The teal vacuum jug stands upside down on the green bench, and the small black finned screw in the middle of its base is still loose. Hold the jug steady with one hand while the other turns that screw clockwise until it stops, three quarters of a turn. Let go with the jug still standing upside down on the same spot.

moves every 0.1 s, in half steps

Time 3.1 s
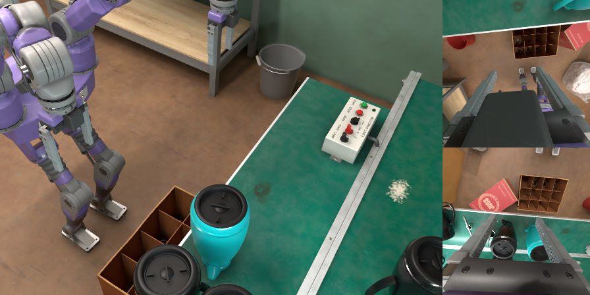C548 R432683408500600500552500586080e367645483 L510683503500600500448500414080e436662553

hold
R500502500 L500502500e489482509
Re496484507 Le473452518
R498502499e492470510 L500502500e467434523
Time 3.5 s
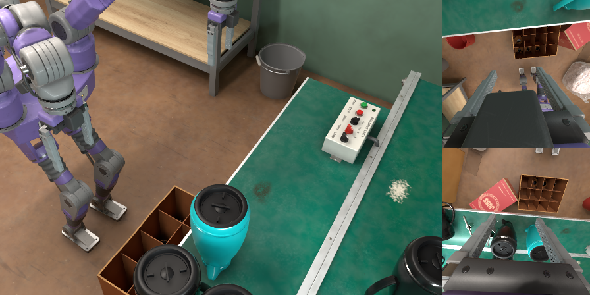C548 R432683408500600500552500586080e367644483 L510683503500600500448500414080e433658555

Re491456514 Le467422525
R500502500e491446516 Le467414523
Re493444515 Le475420519
Re494446511 Le480428515
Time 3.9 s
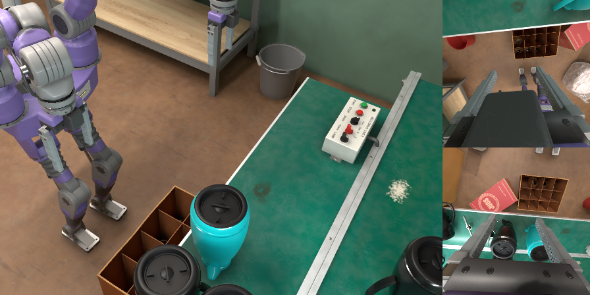C548 R432683408500600500552500586080e365633486 L510683503500600500448500414080e427641559

R500500500e497454508 L500500500e486440510
Re499462504 Le492454506
R500498500 L500498500e495468503
R500498500 Le497484501
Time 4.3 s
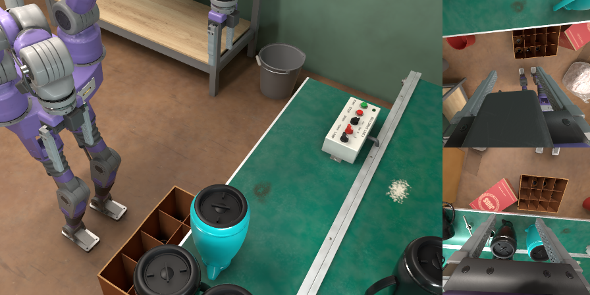C548 R432683408500600500552500586080e365625487 L510683503500600500448500414080e425631561

L497500501
L497500501
hold
hold
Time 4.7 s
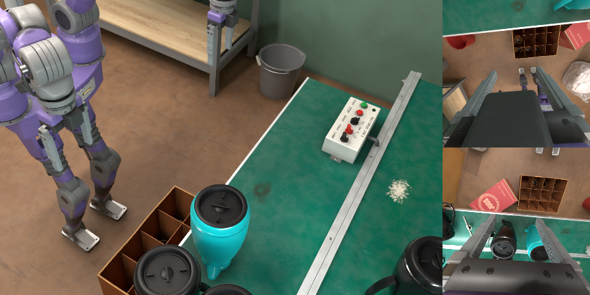C548 R432683408500600500552500586080e365625487 L510683503500600500448500414080e425630561

R504500499500496500460 L501502496500500500460
R515506499500482500460 L495514484500498494460
R530512499499464497460 L489528471500496487460
R546520501497442497460 L482542452498494480460
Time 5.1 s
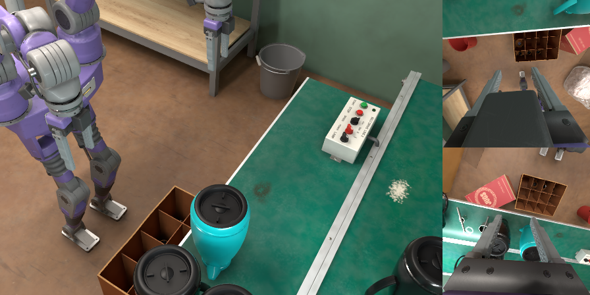C548 R436684408501600500535500594050e366625486 L509688498506600500450503413053e423629561

R559524499497426497500 L477556437496492473500
R566526499497418497500 L475564430497494470500
R570528498495414496500 L474568426496496467500
R570530498494412498500 L474568426497498465500
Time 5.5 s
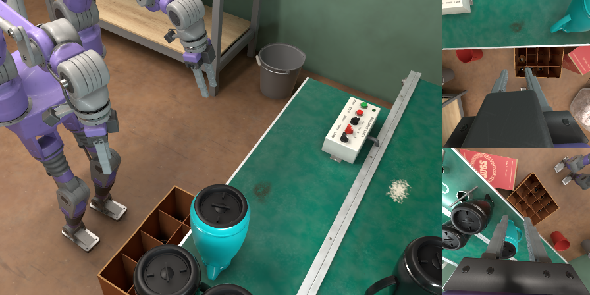C548 R450690408504600498474503597032e373628483 L503702483529596498456512411034e416627560

R570528500494412498500 L472568425497498463500
R570528500492412497500 L472566425498500461500
R570528498492414497500 L473566423496500461500
R571530501492414499500 L472566425496500463500
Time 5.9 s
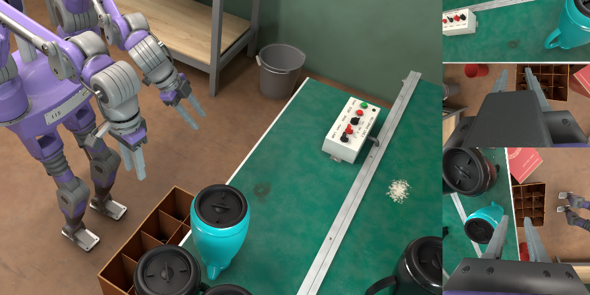C548 R465697408506600496421507561032e381634478 L497716467555583497461522411034e413628554

R571530501490412499500 L472566425497500463500
R572528499490412499500 L472564425496498463500
R570528498490414499500 L470564425493496464500
R572530499489414501500 L470566425492494466500
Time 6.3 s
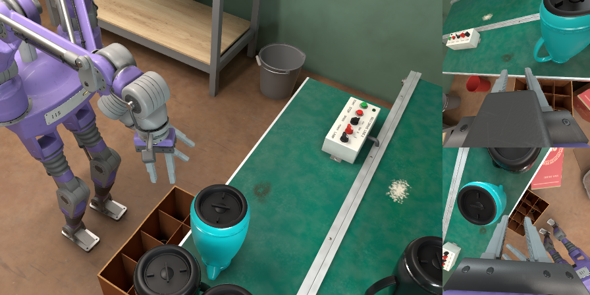C548 R481703408510599494400510501032e390641475 L491730451576565495470528409034e413637538

R570530500489414501500 L475566429489492469500
R570528500489416501500 L496570444486492472500
R563526500487422500500 L516572463484492478500
R552522501489438501500 L529562482489494488500
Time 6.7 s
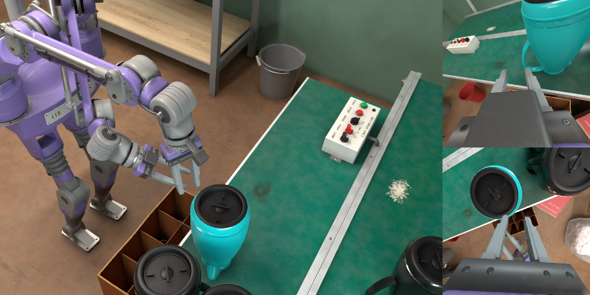C548 R495709408513599493417506444032e400652471 L491745440587549495481524405034e414653521

R538514500493456502500 L530546493495496496500
R517506499496476501500 L518526497
hold
hold
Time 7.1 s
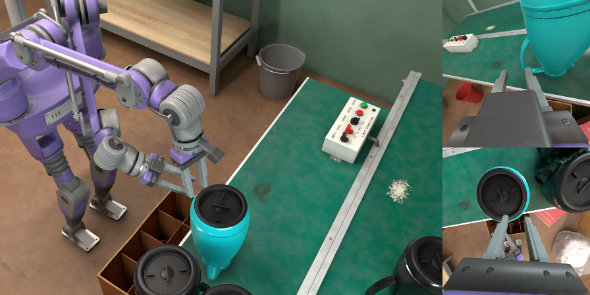C548 R498710408513599492427504432032e403656470 L495750440587549495482523404034e416659517

L499498502
R502500501
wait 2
R500500500
hold
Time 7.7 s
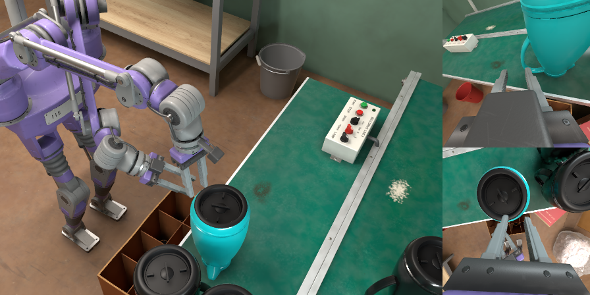C548 R498710408513599492427504432032e404656470 L495750440587549495482523404034e416659517

hold
L519514494
L538530487
L557544481
R503500499 L571552477
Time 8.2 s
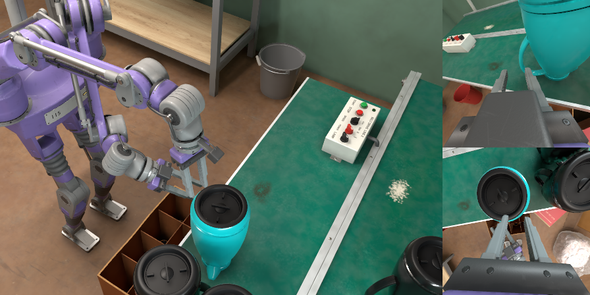C548 R498710408513599492427504432032e404656470 L502755438587549495482523404034e420665515

L578556480
L583554483498502499500
L583550490
L578546494
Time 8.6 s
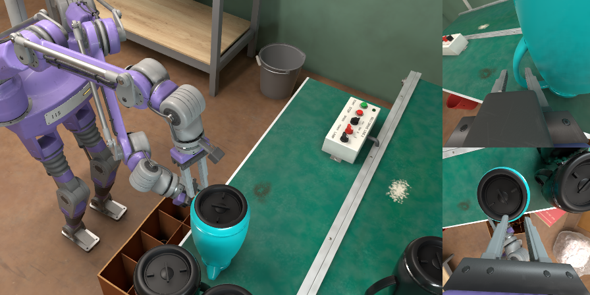C548 R498710408513599492427504432032e404657470 L519767434587548495482523404034e429681512

L561536495
L543524497
L522510499
hold
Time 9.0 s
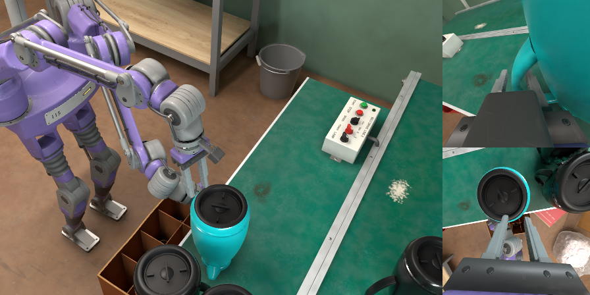C548 R499710408513599492427504432032e404657470 L529772434587549495481522404034e433689512

hold
hold
hold
L500500500500500500465
hold
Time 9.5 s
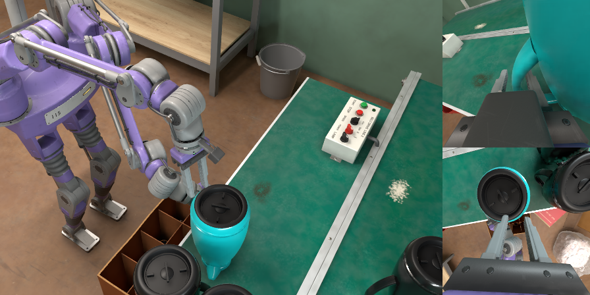C548 R498710408513599492427504432032e404657470 L529772434587548494481522404033e433689512

hold
hold
L500500500
hold
R501504503
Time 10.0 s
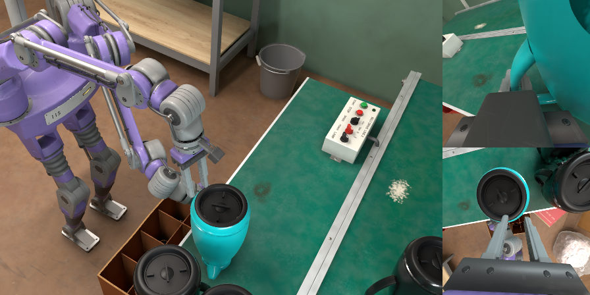C548 R498710408513599492427504432032e404657470 L529772434587548494481522404014e433689512

R505508504 L501498498496500501500
R510514508500498500500 L501496498491500503500
R514520509501496503500 L499496497486500504500
R515522511 L496494499485500499500
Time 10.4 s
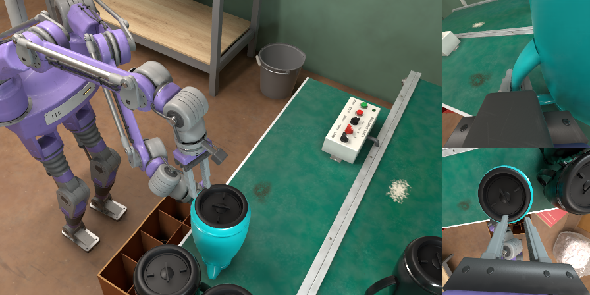C548 R500713409513599492428504431032e405659470 L529772433587549491481517403013e433688512

R517524512501498503500 L494490500485500493500
R517524512499496502500 L491488503487500489500
R515522511 L490492505487500487500
R511518510500498500500 L492498504489500490500
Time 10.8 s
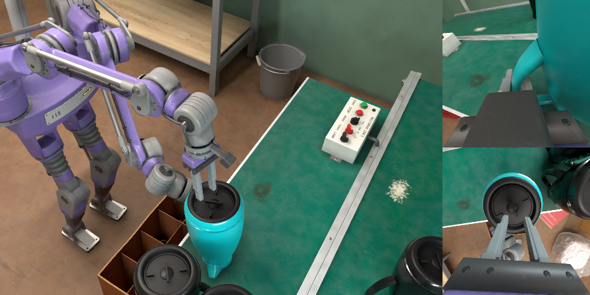C548 R504718412511599493429503430032e408663470 L528771434590541488482511402014e433687512

R508514507502498501500 L492502504491500495500
R507508504 L495502503492498497500
hold
hold
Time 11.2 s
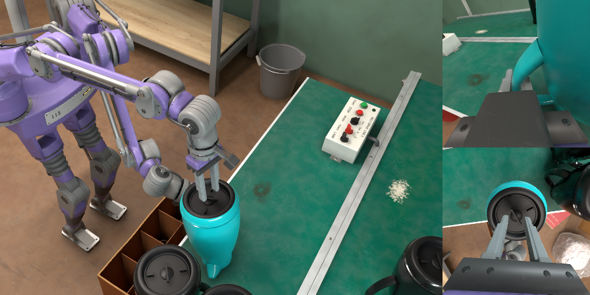C548 R506720413511599494430503429032e410665470 L527771434592538487483508402013e432688512

hold
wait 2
R498500499
hold
R498500499
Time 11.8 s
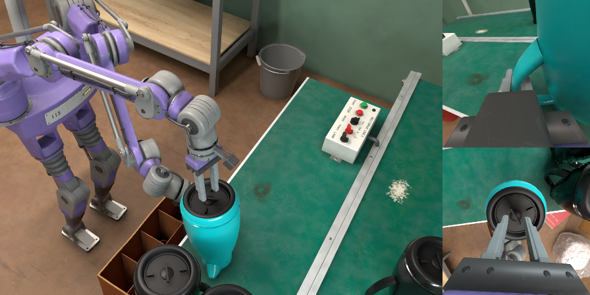C548 R505720412511599494430503429032e409665470 L527771434592538487483508402013e432688512

hold
hold
R499510502
R501518503
R501522503
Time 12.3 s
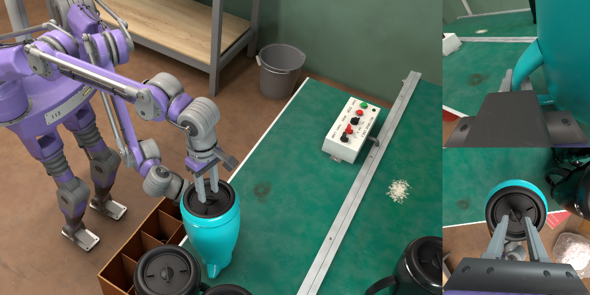C548 R505722413511599494430503429032e409664470 L527771434592538487483508402013e432688512

R502522501
R502518501
R503514499
hold
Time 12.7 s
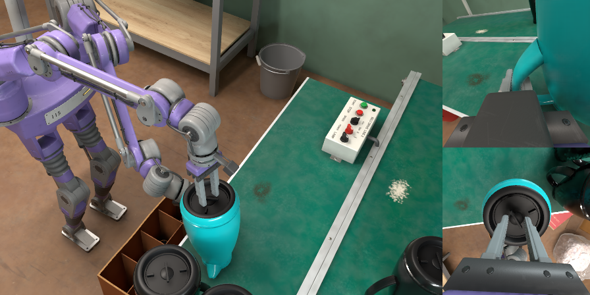C548 R506726413511599494430503429032e409664470 L527771434592538487483508402013e432688512

hold
hold
R498500499500500500468
hold
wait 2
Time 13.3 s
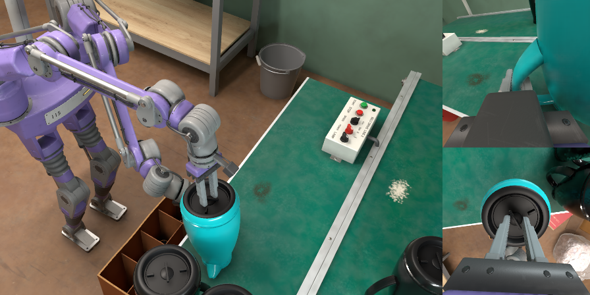C548 R506727413511599494430503429018e409664470 L527771434592538487483508402013e432688512

R500500500
L499500502
hold
hold
R500500500502514501500
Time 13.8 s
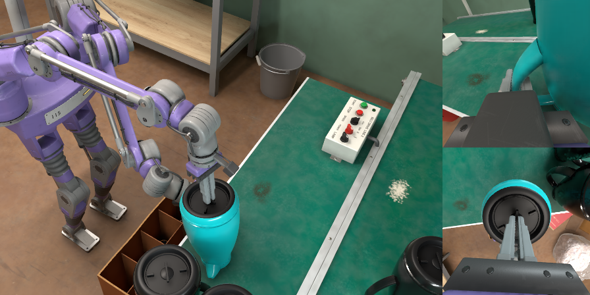C548 R506726413511599493429503430005e409664470 L527771434592538487483508402013e432688512

R500500500505540497500
R500500500508568496500
R500500500510590495500
R500500500511602493500
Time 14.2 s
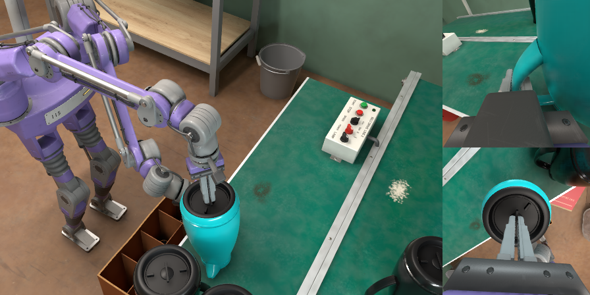C548 R506727413511599493403509476005e410665470 L527771434592538487483508402013e432688512

R499500502511606493500
R500500500513606494500
R500500500513606492500
R500500500511606491500
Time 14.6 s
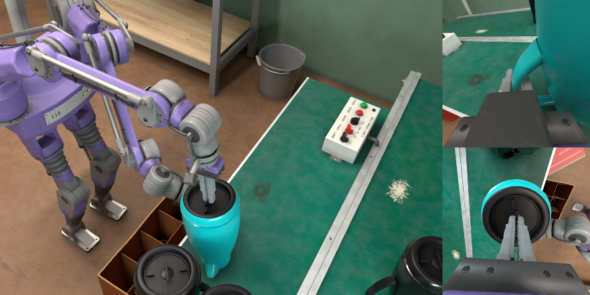C548 R506727413511599493415513551005e409665470 L527771434592538487483508402013e432688512

R500500500511606493500
R500500500513606494500
R500500500513606494500
R500500500511606491500
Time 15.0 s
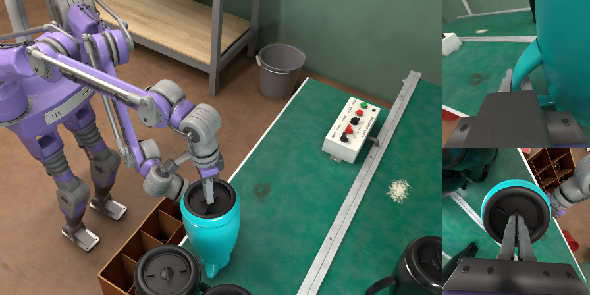C548 R506727413511599493476509597005e410665470 L527771434592538487483509402013e432688512

R500500500511606491500
R500500500513608494500
R500498500513608494500
R500498500511606493500
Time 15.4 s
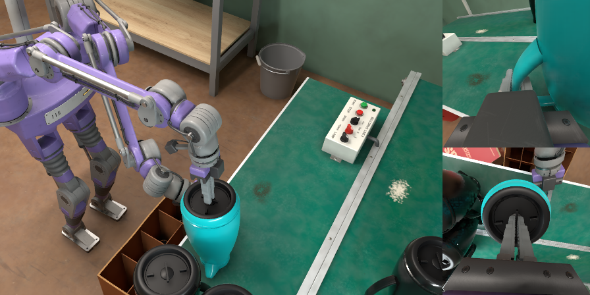C548 R506727413510599493552500586005e410665470 L527771434592538487483509402013e432688512

R500498500511606491500
R500498500511606491500 L499498502496498499500
R498498499513606492500 L501496503494490494500
R501498498511604491500 L501496504492486493500
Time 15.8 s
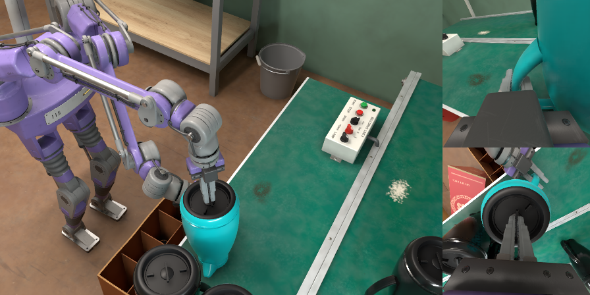C548 R506727413510599494596492526005e410665470 L527771434593535489486507401014e432689511

R500498500509596491500 L501498504494486494500
R500498500509588492500 L501498504496488494500
R502498501509580492500 L501500504497488497500
R502498501508574494500 L501500503497490497500
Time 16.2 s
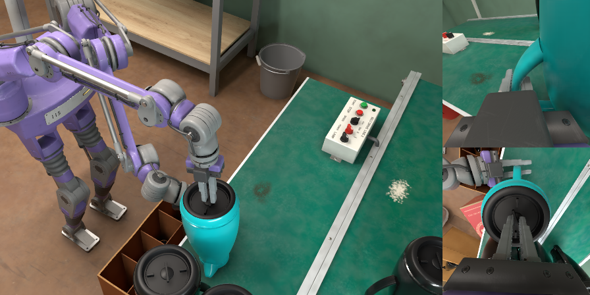C548 R506727413510599493594488467012e410665470 L527770435594532493491506401014e431691511

R500500500508570494500 L501500503497490497500
R500500500508566494500 L501500503497488495500
R500500500508562494500
R500500500506556494500 L501500503499488497500
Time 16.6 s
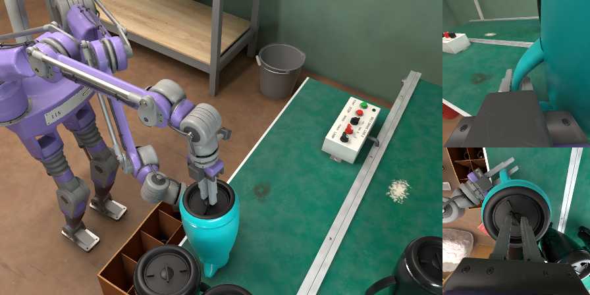C548 R505727413510599493572488431019e410665470 L527770435595531494492504400015e431692510

R502500501506552494500 L501500503499488497500
R502500501506548496500 L501500504499488497500
R502500501506544496500 L501500504501488498500
R501500498504534495500 L501502504501488498500
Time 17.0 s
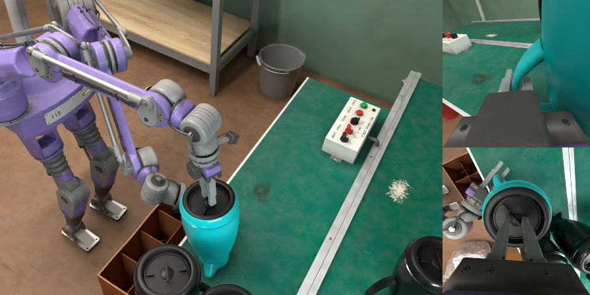C548 R506727413510599494551489415023e410665470 L527770435596529495494504400015e431693510

R501500498
hold
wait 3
R503500497
hold
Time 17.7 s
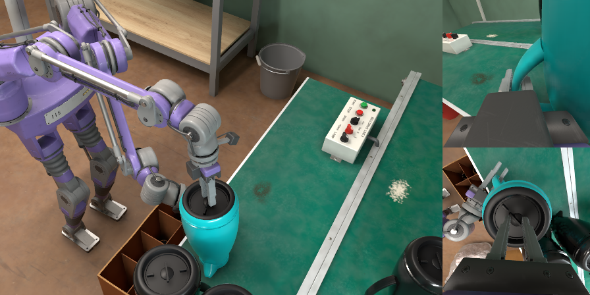C548 R506727413510599494550489414023e410665470 L527770435596529495494504400015e431694510

hold
R503500499501514498500
hold
R503500499501510498513
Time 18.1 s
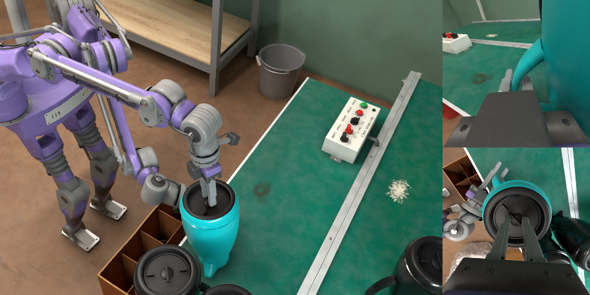C548 R506727413510599494550489414023e410666470 L527770435596529495494504400015e431694510

R501500498499498497500 L499504502501496503500
R501498498498484499500 L498504499504502506500
R499496497497476501500 L500502494503510509500
R500492500497476501500 L499502496501512509500
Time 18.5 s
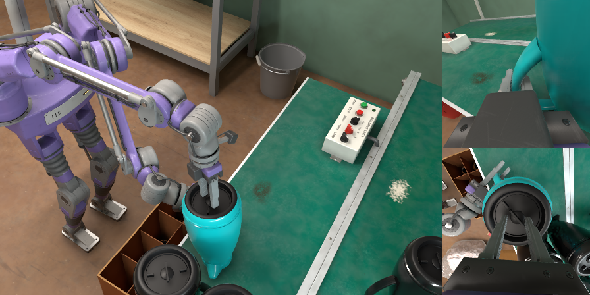C548 R506726412510599494560489421036e410666470 L527771435594533494492507401014e431692510

R497474503498486499500 L497502497499512508500
R492454506500494500500 L494500498500508506500
R474440508500494500500 L494496498501502504500
R454438512499488502500 L496494499498496506500
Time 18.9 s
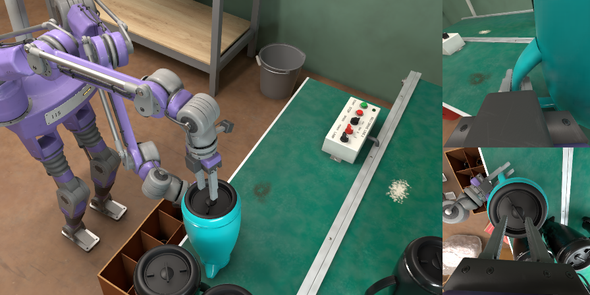C548 R503718413511599494566488426036e408662471 L527771435593537490486509401013e432689511

R427452516501478504500 L498492499499492508500
R405474521500468506500 L499494497499492510500
R396486522500466506500 L502498494502496513500
R401488520500468506500 L504504495502500513500
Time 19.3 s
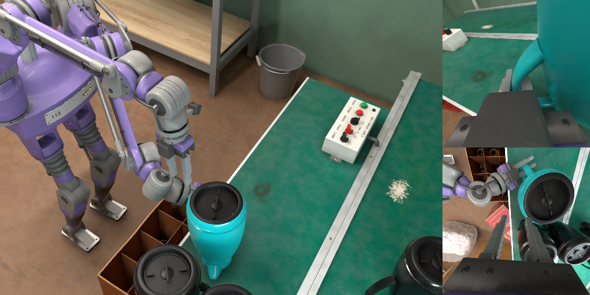C548 R485711417509600495580490441036e393642477 L527771434590543496491511401014e431690511

R419492515500474506500 L505508497501500511500
R441494512500480506500 L503508499
R468496508501488504500 L501506498
hold
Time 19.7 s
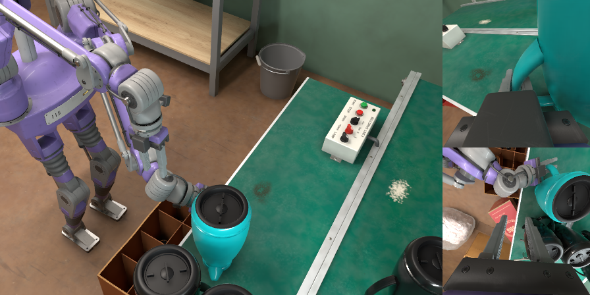C548 R472709420506600496589493454036e384634482 L528772434588547497490512401014e432691511

hold
hold
L500498500
hold
